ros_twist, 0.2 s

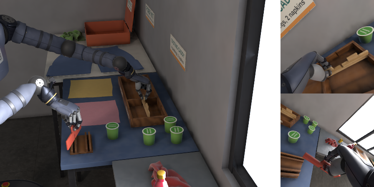R 527 -201 173, 10 0 -99, 99 0 10, 1, tips 15 36 124, 23 52 125, 5 52 125, -10 43 56, -22 42 51. L 747 271 85, 7 -1 -100, -93 -36 -6, 1, tips 16 -38 124, 24 -53 126, 7 -54 125, -10 -43 56, -22 -42 51. Base. Camera 990 -1451 960, -13 89 -44, 99 15 -1

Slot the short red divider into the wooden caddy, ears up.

right_twist: {linear: {x: 0.000, y: 0.000, z: 0.000}, angular: {x: 0.00, y: 0.00, z: 0.00}}
right_gripper: {position: 0.000}
right_thumb: {thumb_x: 0.000, thumb_y: 0.000, thumb_z: 0.000}
right_index: {index_x: 0.000, index_y: 0.000, index_z: 0.000}
right_middle: {middle_x: 0.000, middle_y: 0.000, middle_z: 0.000}
right_ring: {ring_x: 0.000, ring_y: 0.000, ring_z: 0.000}
right_little: {little_x: 0.000, little_y: 0.000, little_z: 0.000}
left_twist: {linear: {x: 0.001, y: 0.000, z: -0.024}, angular: {x: 0.00, y: 0.00, z: 0.00}}
left_gripper: {position: 0.000}
left_thumb: {thumb_x: 0.000, thumb_y: 0.000, thumb_z: 0.000}
left_index: {index_x: 0.000, index_y: 0.000, index_z: 0.000}
left_middle: {middle_x: 0.000, middle_y: 0.000, middle_z: 0.000}
left_ring: {ring_x: 0.000, ring_y: 0.000, ring_z: 0.000}
left_little: {little_x: 0.000, little_y: 0.000, little_z: 0.000}
cmd_vel: {linear: {x: 0.000, y: 0.000}, angular: {z: 0.00}}
